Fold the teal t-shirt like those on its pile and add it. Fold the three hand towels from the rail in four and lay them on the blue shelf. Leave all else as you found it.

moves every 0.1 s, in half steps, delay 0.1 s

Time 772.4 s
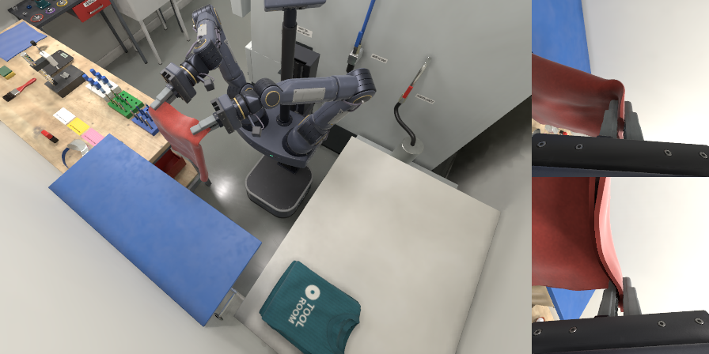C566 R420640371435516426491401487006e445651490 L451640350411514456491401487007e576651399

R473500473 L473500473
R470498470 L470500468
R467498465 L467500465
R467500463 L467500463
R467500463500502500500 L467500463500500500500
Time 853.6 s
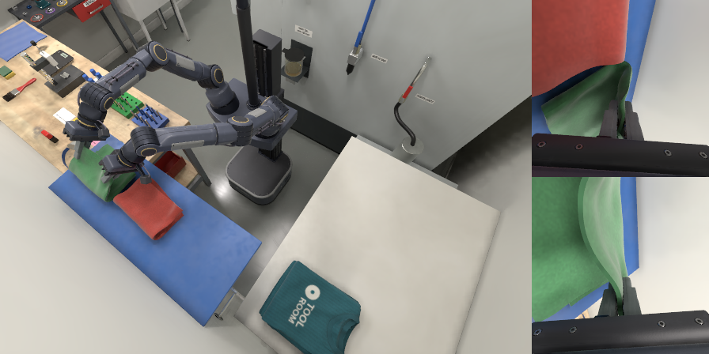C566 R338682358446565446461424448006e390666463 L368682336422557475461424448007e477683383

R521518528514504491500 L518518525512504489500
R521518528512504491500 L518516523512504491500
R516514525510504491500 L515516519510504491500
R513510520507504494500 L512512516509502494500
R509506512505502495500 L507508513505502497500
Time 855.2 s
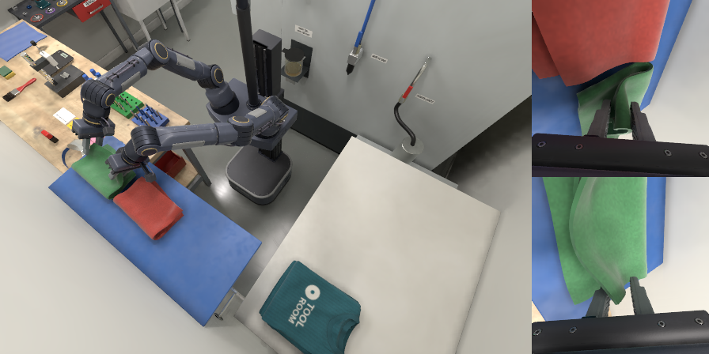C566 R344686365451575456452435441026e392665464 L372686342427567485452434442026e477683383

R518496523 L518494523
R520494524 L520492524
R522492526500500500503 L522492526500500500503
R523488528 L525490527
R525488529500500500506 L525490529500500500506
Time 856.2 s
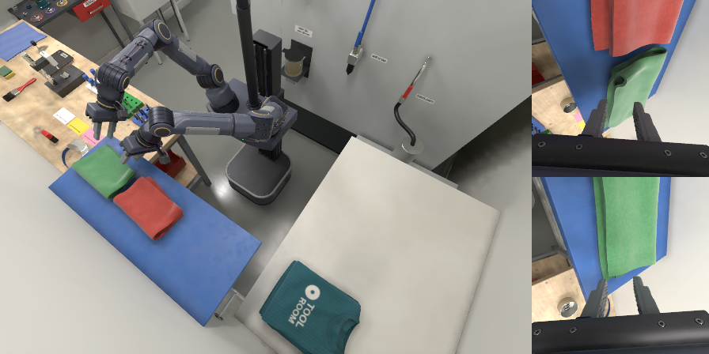C566 R354681378450573454454433442035e395656480 L383681355426565483454433442035e495675382

R520480526495496505500 L523480529495496505500
R517484519 L518484523
R511488512497498503500 L511488514499500502500
R506494507 L506494507498500500500
hold
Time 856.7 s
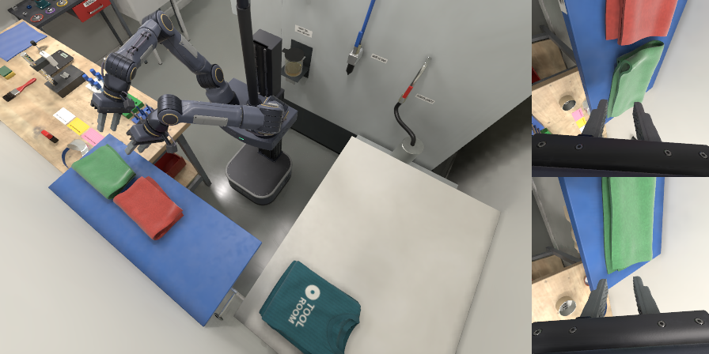C566 R358677383449570450457429444035e397653488 L388677360425562479457429444035e503670385

hold
R502498501
hold
R506500507503498497500 L506500507498498500500
R509504514505494497500 L507504513e515488511
R516508525509490494500 L513510522495496503500e526482516
R523512536512484491503 L517516529491494504503
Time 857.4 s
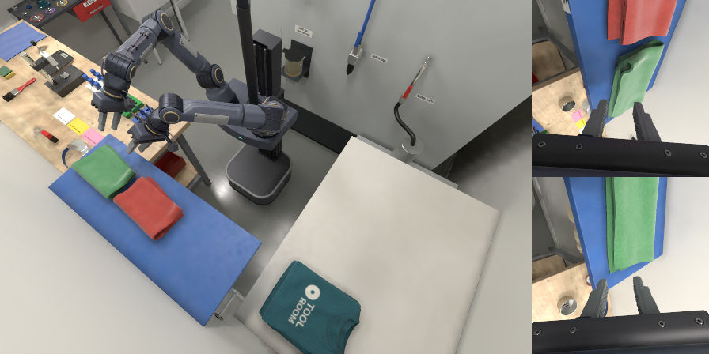C566 R359678384451572451457431442035e397653489 L388678361425562478458429444035e505669386

R528518543516480488500 L521522536487492505500
R534524548517476486504 L522528542485490506504
R533530546517476484500 L523534544483488508500
R532534540517476484504 L520538541483488508500
R525538527513478487500 L513542530483488506500
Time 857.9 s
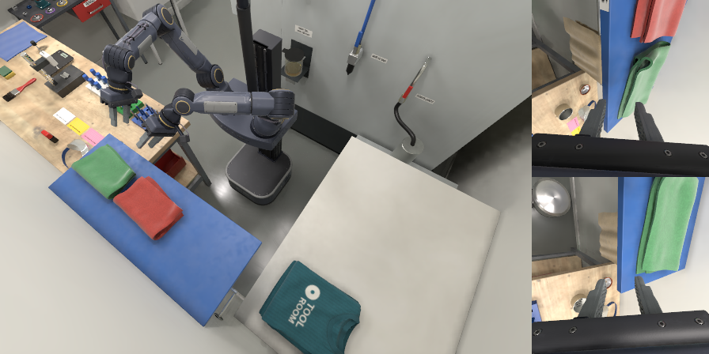C566 R366683394467582453463443427039e396652497 L393684370424555465466421450039e515662395

R516542517509478488500 L505544519483488506500
R510544506507480488500 L498548511483488506500
R506548501506482488500 L496552509483488506503
R505552497502486491500 L493554506483488508500
R503556495499486494503 L493556504483488508500
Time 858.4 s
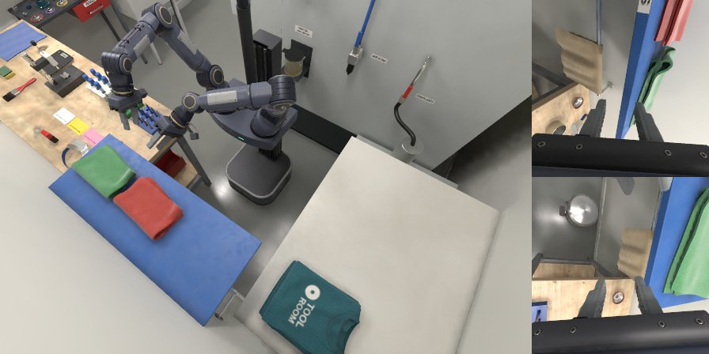C566 R370694397485589457472454416040e394653499 L394696374426544449475412460039e514657402

R503558493495488495500 L493558504483490508500
R501560494493490496500 L492560502483490506500
R500560492489492498500 L492562502483488508500
R498562490487492499500 L492562500483488508500e431538459
R495562489484494500500 L490562500483488508500
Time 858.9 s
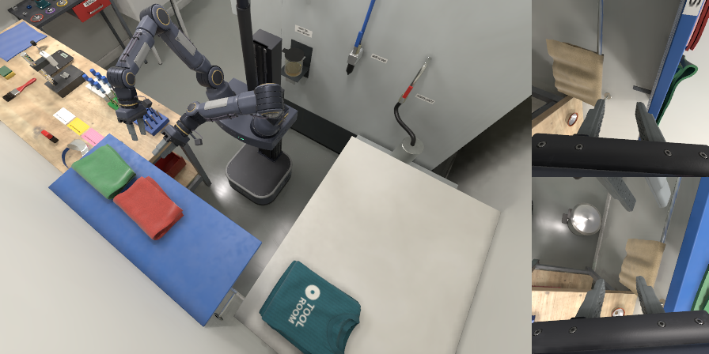C566 R370710395493587452478451415043e392654500 L391712374429531437484406471042e502661397

R493560489482496502500 L489558498483488506500
R491558490478496503500 L490558500483488506500
R489556490479498505500 L489556498483490508500
R485556487479500505500 L486556495487492507500
R480558484479502507500 L486556491491494504500
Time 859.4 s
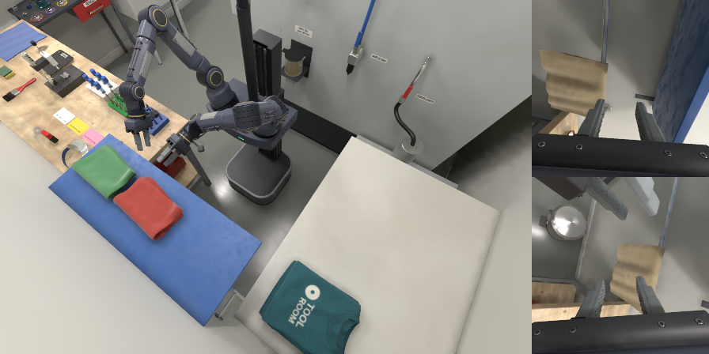C566 R367726392494578438482438424043e389656501 L388728374434516426493401484042e483672389

R473560480478504509500 L482558484490494502500
R468558479476504510500 L477558481490494502500
R464550478472506511500 L474550477493494504500
R462544476470508511500 L476542475493494504500
R459532475470510513500 L475532471493496504500
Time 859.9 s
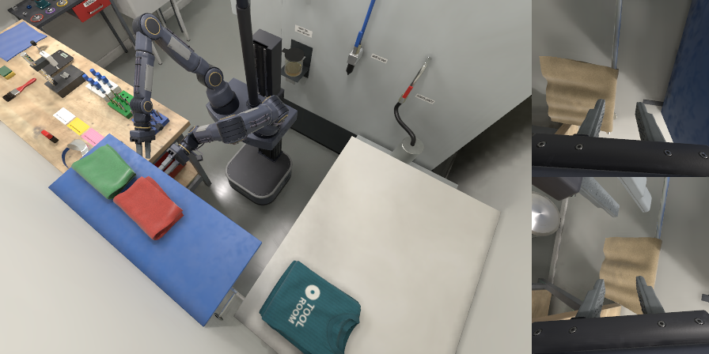C566 R360741386487563423486422439043e381661496 L382742370438508422496400492042e469685386

R457522473468510514500 L474522469495496503500
R453516476468512514500 L473516465496498501500
R447516477466514514500 L471512464496498501500
R444514478466514514500 L471510462
R441512477464514513500 L468508460497498503500
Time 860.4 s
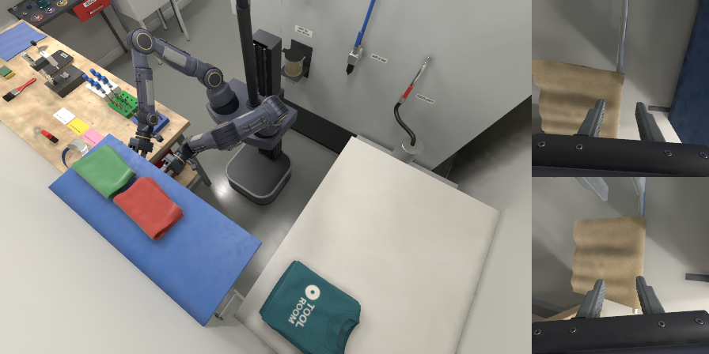C566 R347747380473537411490407464043e371670487 L375749361441503420499400497042e462694384

R442508479466514512500 L470506460
R446506482470514511500 L473504463498498500500
R456504488474512510500 L478500468498498500500
R463502492477510507500 L482500475
R474500496485506506500 L488500482498500500500
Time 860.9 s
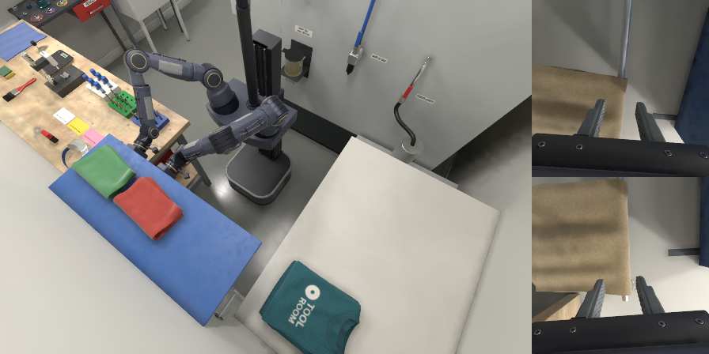C566 R333750374461509409497400492043e361685479 L367750351442501418500400499042e459699384

R485498497491504504500 L493498489
R496498499
R502498500498502500500
R502496500
hold
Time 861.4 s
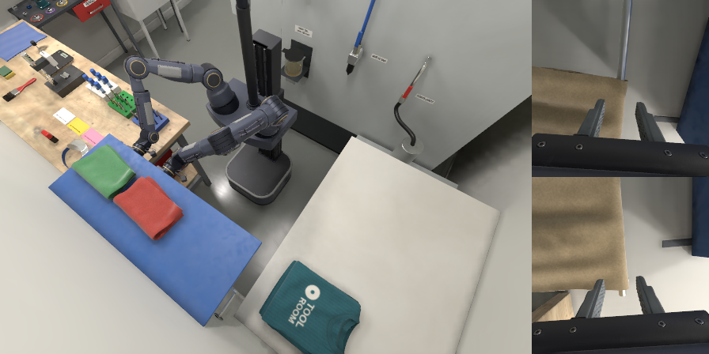C566 R329751373457500410500400500043e359690477 L364751348442500418500400500042e458701384

hold
hold
L502498500
L503498497
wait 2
L502498501
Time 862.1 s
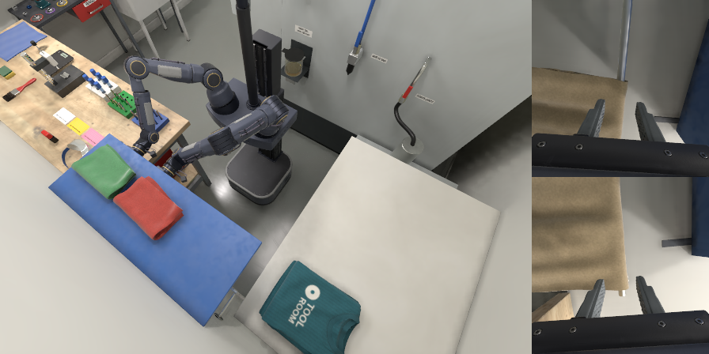C566 R329751373457500410500400500043e359690476 L364751348442500418500400500042e458701384

hold
R500498498 L500498498
R496498493 L496498493
R488498484 L488498484
R481498474 L482498475
R476500469 L476498469
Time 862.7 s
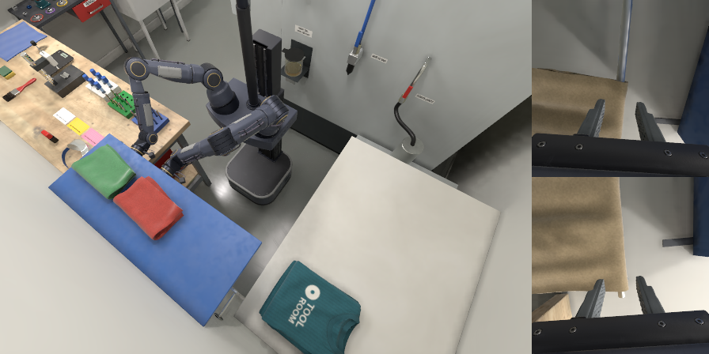C566 R327751371457500410500400500043e359691476 L362750345442500418500400500042e458702384

R474498467 L474498467
R474498467 L474498467
R476496467 L474498467
R477498471 L478498468
R480496474 L480498474
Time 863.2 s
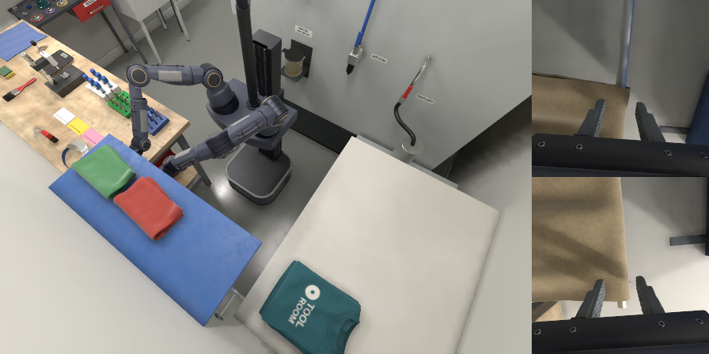C566 R319751362457500410500400500043e358696471 L355751336442500418500400500042e455707385

R485498479 L485498481
R491498486 L491498488
R494498493 L496498493
hold
hold
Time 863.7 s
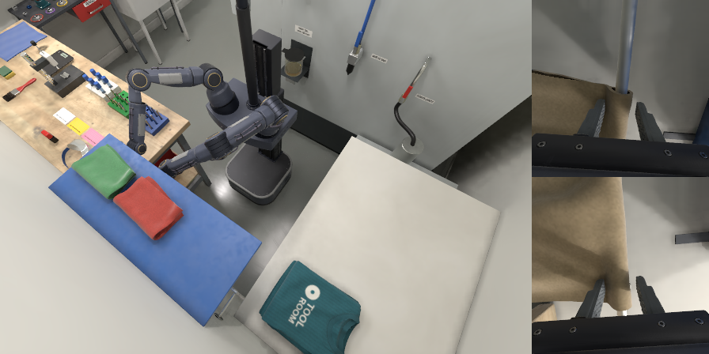C566 R316751358457500410500400500043e358699468 L351751332442500418500400500042e453710385

hold
R504496501500500500497 L504496499500500500497
hold
hold
R502498500
